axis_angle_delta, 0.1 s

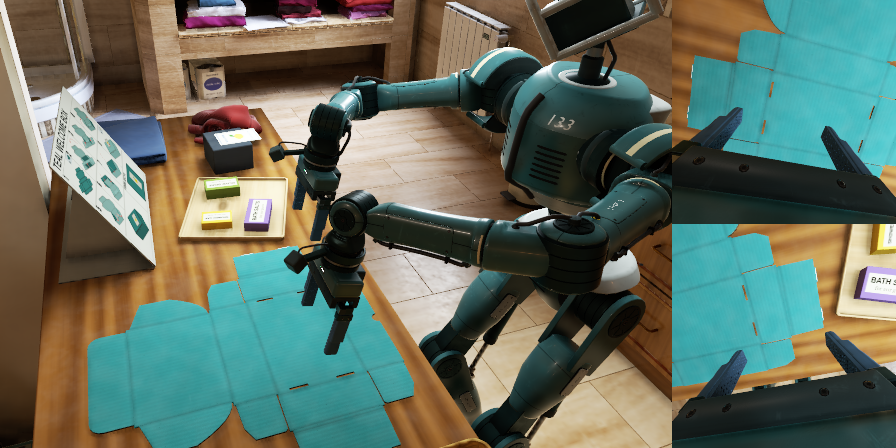R 529 -129 130, 20 0 -98, 0 -100 0, 110. L 593 144 108, 25 0 -97, 0 -100 0, 110. Base. Camera 831 822 778, -30 -78 -55, -94 34 3

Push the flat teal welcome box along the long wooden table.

right position: 4.0 4.3 -1.7; rotation: 0.04 -1.00 0.00 2.2
left position: 1.6 1.1 -0.8; rotation: -0.16 -0.99 0.01 1.2
base: 0.0 0.0 0.0
